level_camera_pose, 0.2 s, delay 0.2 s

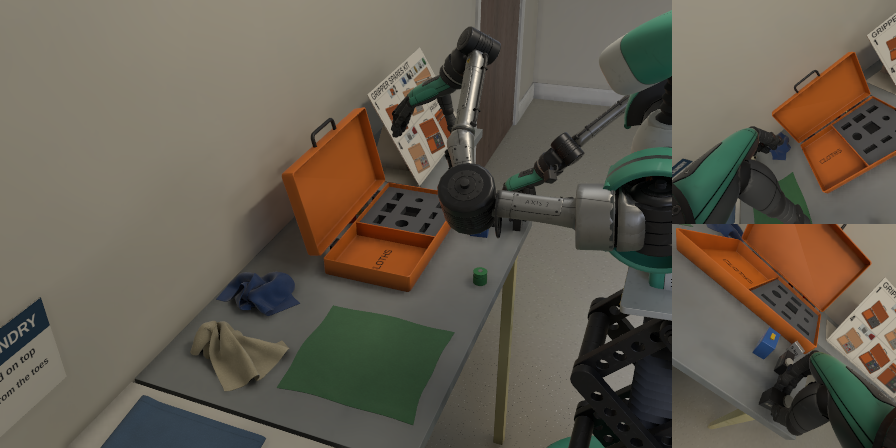R 398 1002 1673, 0 100 1, -91 -1 41, 15, tips 14 28 124, 24 57 126, 7 59 125, -10 40 60, -21 40 54. L 149 653 1447, 0 100 1, 91 1 -42, 96, tips 15 12 123, 21 -106 124, 4 -106 125, -13 -107 122, -28 -104 102. Base. Camera 1838, -3 51 86, 100 6 0
R599751668500600501409499541015t500500500i500500500m500500500r500500500l500500500 L537663612500600501591501458096t500500500i500500500m500500500r500500500l500500500 B500500500

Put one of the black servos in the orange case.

R599749668500600501409499541001t503516496i498490497m499494497r500501497l500501498
